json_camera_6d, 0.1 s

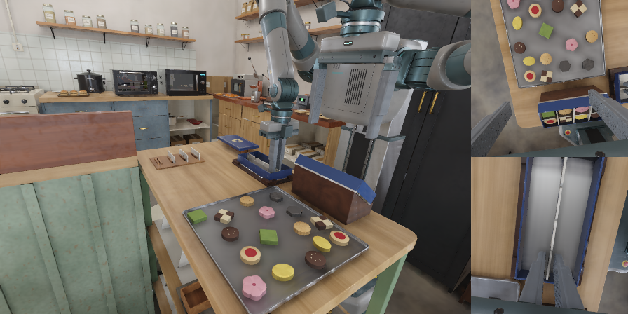R 136 39 791, -4 93 35, 85 -15 50, 14. L 220 -69 482, -5 94 35, -51 -32 80, 128. Base. Camera 345, 5 -93 -35
{"right": {"position": [0.136, 0.039, 0.791], "rotation": [-0.517, -0.325, 0.792, 0.855, -0.148, 0.497], "gripper": 0.014}, "left": {"position": [0.220, -0.069, 0.482], "rotation": [-0.856, 0.143, -0.497, -0.515, -0.320, 0.795], "gripper": 0.128}, "base": [0.000, 0.000, 0.000]}

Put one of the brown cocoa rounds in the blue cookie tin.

{"right": {"position": [0.137, 0.035, 0.789], "rotation": [-0.517, -0.326, 0.792, 0.855, -0.148, 0.497], "gripper": 0.014}, "left": {"position": [0.219, -0.066, 0.481], "rotation": [-0.854, 0.145, -0.500, -0.518, -0.320, 0.793], "gripper": 0.128}, "base": [0.000, 0.000, 0.000]}
